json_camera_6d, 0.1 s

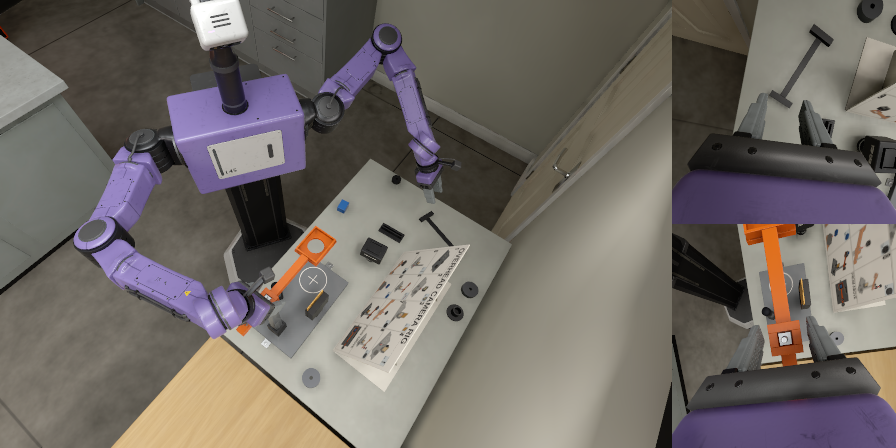R -161 173 860, 26 6 96, 81 53 -25, 60. L 335 -101 1237, 33 65 68, -54 73 -42, 45. Base. Camera 1166, 5 -47 -88
{"right": {"position": [-0.161, 0.173, 0.860], "rotation": [0.529, -0.844, -0.087, 0.809, 0.532, -0.250], "gripper": 0.060}, "left": {"position": [0.335, -0.101, 1.237], "rotation": [0.772, 0.229, -0.593, -0.541, 0.726, -0.424], "gripper": 0.045}, "base": [0.000, 0.000, 0.000]}

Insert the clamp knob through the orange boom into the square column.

{"right": {"position": [-0.164, 0.173, 0.847], "rotation": [0.529, -0.844, -0.087, 0.808, 0.533, -0.251], "gripper": 0.060}, "left": {"position": [0.335, -0.103, 1.243], "rotation": [0.763, 0.260, -0.592, -0.563, 0.716, -0.412], "gripper": 0.064}, "base": [0.000, 0.000, 0.000]}
